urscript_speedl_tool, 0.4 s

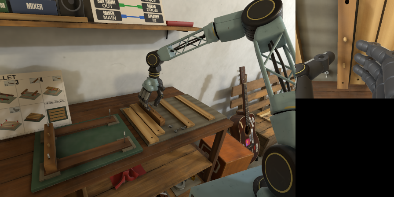R 47 465 853, -2 100 0, -87 -2 -49, 41, tips 0 -33 176, 30 31 178, 0 31 178, -30 31 178. Base. Camera 546, 3 45 89, 100 -6 0

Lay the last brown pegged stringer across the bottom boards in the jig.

speedl(in_tool([0.000, 0.002, 0.052, 0.00, 0.00, 0.00]), a=5)
rq_move(186)
set_thumb([0.000, 0.000, 0.000])
set_index([0.000, 0.000, 0.000])
set_middle([0.000, 0.000, 0.000])
set_ring([0.000, 0.000, 0.000])
set_base([0.000, 0.000, 0.000])
